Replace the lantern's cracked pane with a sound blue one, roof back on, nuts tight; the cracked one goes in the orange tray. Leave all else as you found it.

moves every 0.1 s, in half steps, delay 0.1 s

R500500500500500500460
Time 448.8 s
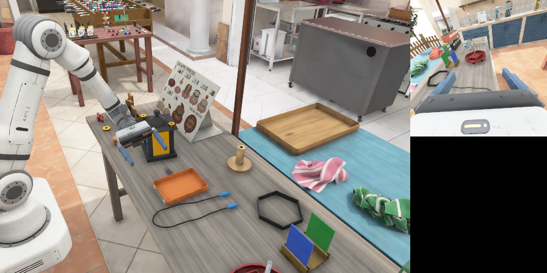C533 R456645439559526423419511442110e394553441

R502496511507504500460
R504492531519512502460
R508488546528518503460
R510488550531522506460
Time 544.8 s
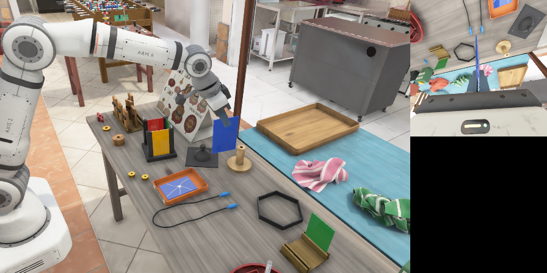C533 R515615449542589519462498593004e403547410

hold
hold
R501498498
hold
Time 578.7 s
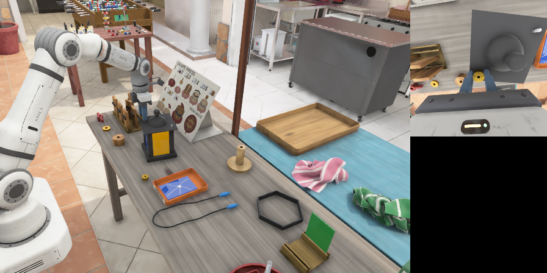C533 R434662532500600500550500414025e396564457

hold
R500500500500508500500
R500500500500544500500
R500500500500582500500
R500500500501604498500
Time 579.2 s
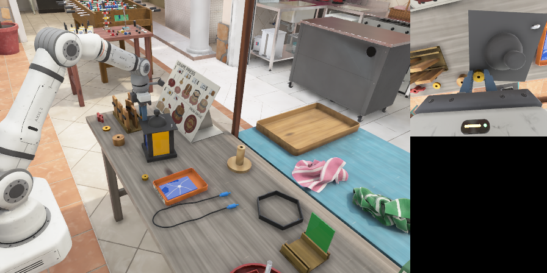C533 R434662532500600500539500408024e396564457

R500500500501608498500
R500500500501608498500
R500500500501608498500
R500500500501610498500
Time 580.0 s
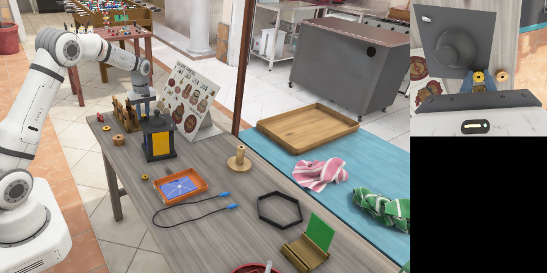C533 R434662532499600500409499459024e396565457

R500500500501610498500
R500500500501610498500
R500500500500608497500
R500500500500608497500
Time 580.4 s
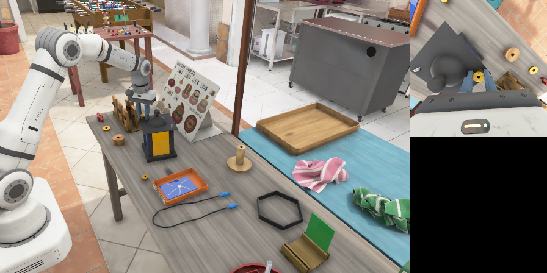C533 R434662532499600500407499536024e396565457

R500500500500608497500
R500500500500610497500
R500500500500610497500
R500500500500608497500
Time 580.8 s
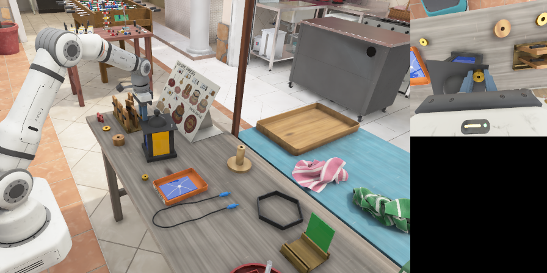C533 R434662532499600500459500591024e396565457

R500500500500608497500
R500500500501608498500
R500500500501608498500
R500500500501610498500
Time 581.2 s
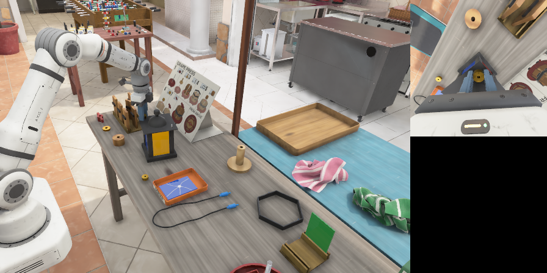C533 R434662532499600500535500594024e396565457

R500500500501610498500
R500500500501608498500
R500500500500608497500
R500500500500610497500
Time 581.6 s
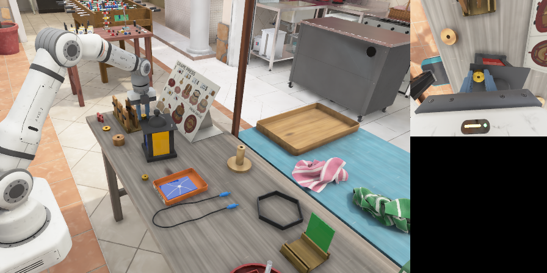C533 R434663532499600500591501541024e396565457

R500500500500602497500
R500500500501566498500
hold
hold
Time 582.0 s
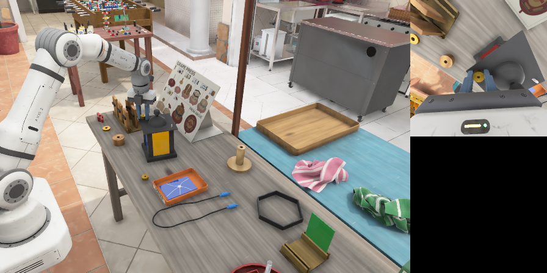C533 R434663532499600500597501476024e396565457

hold
R500500500500500497510
R500500500500500497508
hold
hold
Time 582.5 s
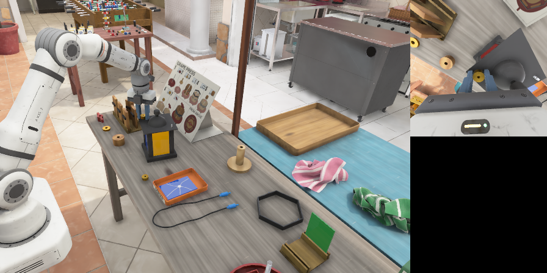C533 R434663532500600500597500474030e396565457

R500498500500476500500
R500498500500434500500
R500500500500404500500
R500500500500394500500
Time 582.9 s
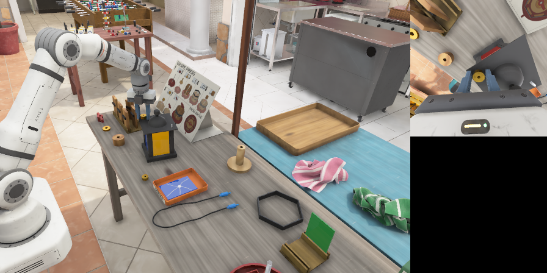C533 R434662532500600500600500495032e396565457

R500500500499392502500
R501498498499390502500
R501500498499392502500
R500500500500392500500
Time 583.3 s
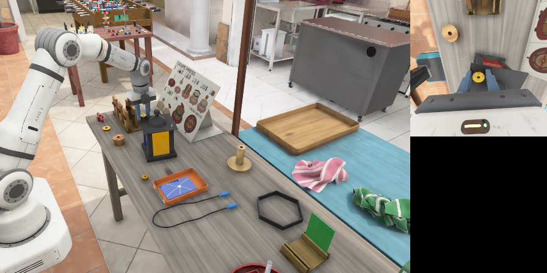C533 R434663532500600500575500566032e396565457

R500500500500392500500
R498498499499390502500
R498498499499392502500
R500500500500392500500
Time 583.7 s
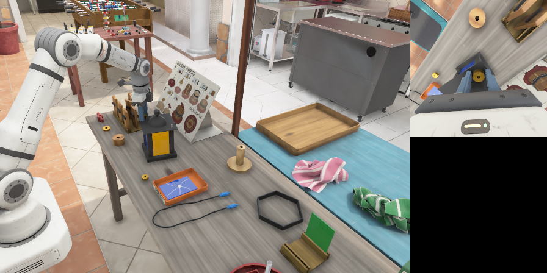C533 R434662532500600500506500600032e396565457

R500500500500392500500
R500500500498392499500
R500500500497392500500
R500500500499390502500
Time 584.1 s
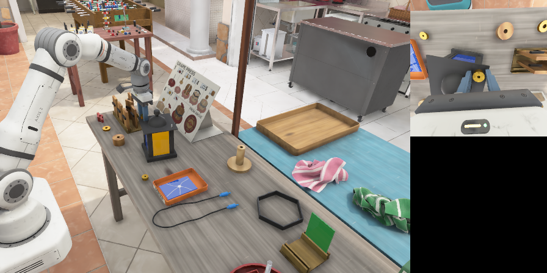C533 R434662532500600500434500575032e396564457

R500500500499390502500
R500498500500392500500
R500500500500392500500
R500500500500392500500
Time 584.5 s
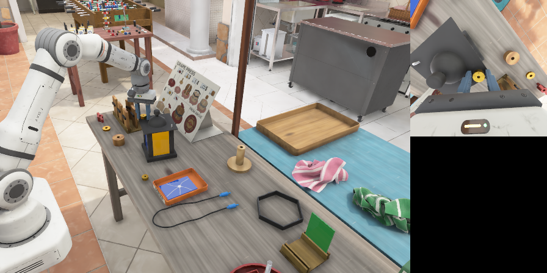C533 R434663532500600500400500506032e396565457

R501500498499392502500
R498498499499392502500
R500500500500390500500
R500500500500390500500
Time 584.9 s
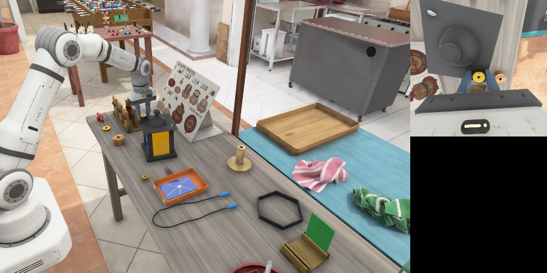C533 R434663532499600500425499434032e396565457

R500500500500392500500
R500498500500392500500
R500498500500392500500
R498500499498392499500
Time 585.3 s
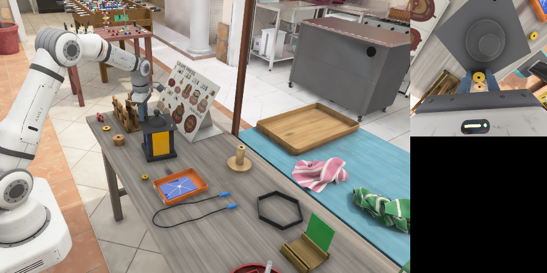C533 R434663532500600500494500400032e396565457

R500500500498414499500
R500500500500456500500
hold
hold
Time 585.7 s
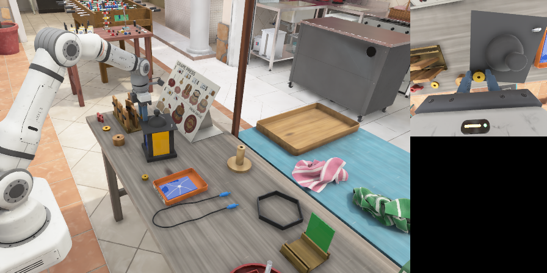C533 R434663532500600500550500413032e396565457

hold
R500498500500500500468
hold
hold
hold
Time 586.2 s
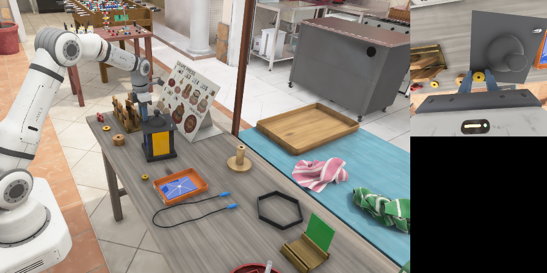C533 R434662532500600500550500413025e396564457

hold
hold
R498500499500524500500
R498500499500566500500
R498500499500596500500
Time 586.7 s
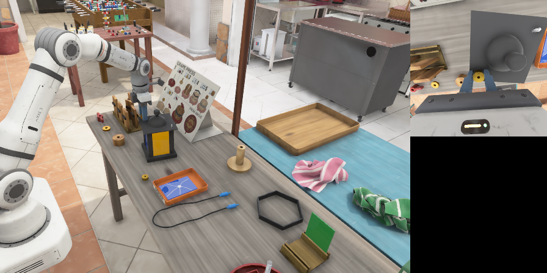C533 R434662532500600500545500411024e396564457

R498500499500606500500
R500500500501608498500
R500500500501610498500
R500500500501610498500
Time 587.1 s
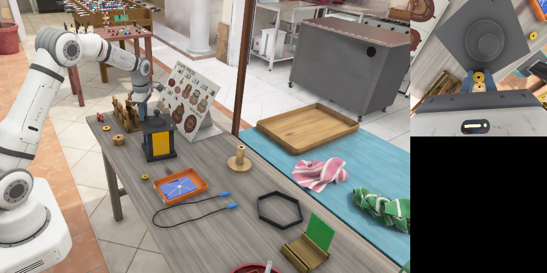C533 R434662532500600500474500403024e396565457

R500500500501608498500
R499500502501608498500
R499500502501608498500
R499500502501608498500
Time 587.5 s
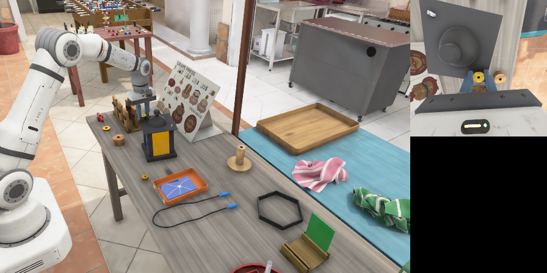C533 R434663532499600499413499450024e396565457

R500500500502608497500
R502500501502610497500
R502500501501610498500
R502500501501608498500
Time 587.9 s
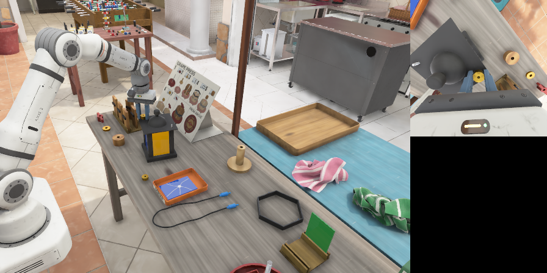C533 R434663532499600500403499526024e396565457

R502500501501608498500
R502500501500608497500
R502500501500610497500
R502500501500610497500
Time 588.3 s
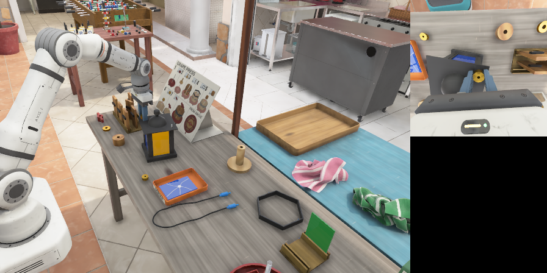C533 R434663532499600500450500587024e396565457

R502500501500608497500
R503500500500608497500
R503500500500608497500
R503500500500608497500
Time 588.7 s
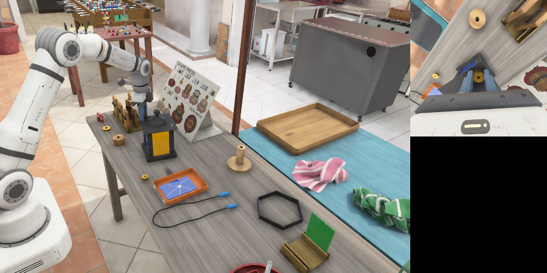C533 R434663532499600500526500597024e396565457

R501500498500610497500
R501500498500610497500
R501500498501608498500
R501500498501608498500
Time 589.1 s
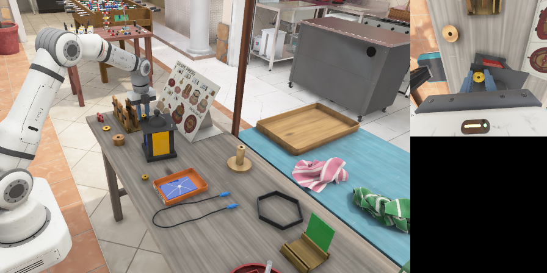C533 R434663532499600500587501550024e396565457

R501500498500608497500
R501500498500586497500
R501500498500544497500
hold
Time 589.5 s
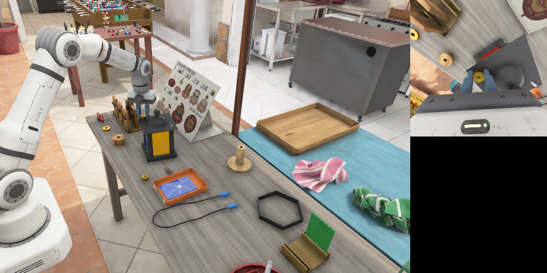C533 R434663532499600500598501480024e396565457

hold
R501500498500500497510
R501500498500500497508
hold
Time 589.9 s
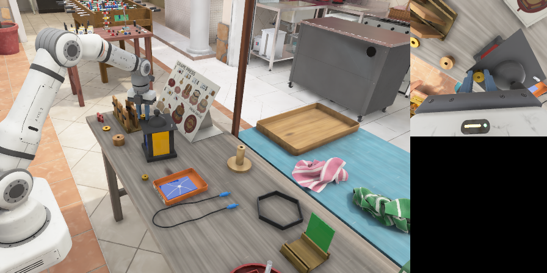C533 R434663532499600500597501474024e396565457

hold
R497500500500492500500
R500500500500456500500
R500500500500416500500
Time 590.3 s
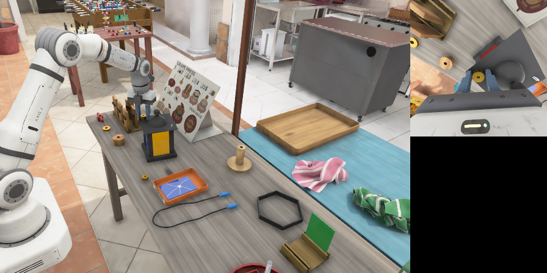C533 R434663532500600500597500476032e396565457

R500498500500396500500
R500498500499392502500
R500500500499392502500
R500500500499392502500
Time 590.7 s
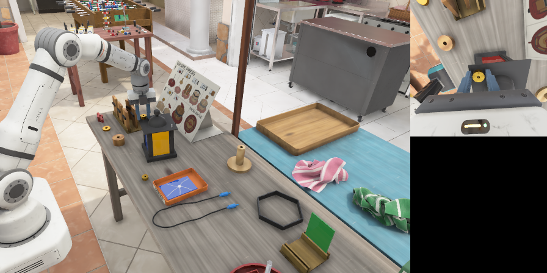C533 R434663532500600500591500542032e396565457

R498500499500392500500
R498500499500392500500
R500500500500392500500
R500498500499390502500
